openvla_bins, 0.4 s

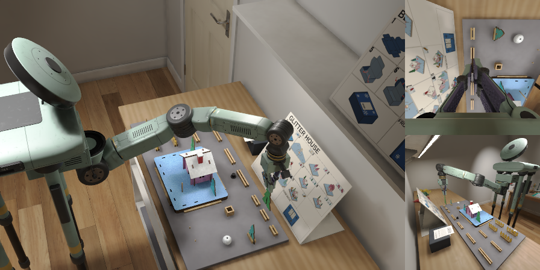R 241 176 1596, -2 74 67, -93 23 -27, 3. Base. Camera 1405, 2 -74 -67

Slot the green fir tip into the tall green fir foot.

128 122 123 128 128 128 0 128 128 128
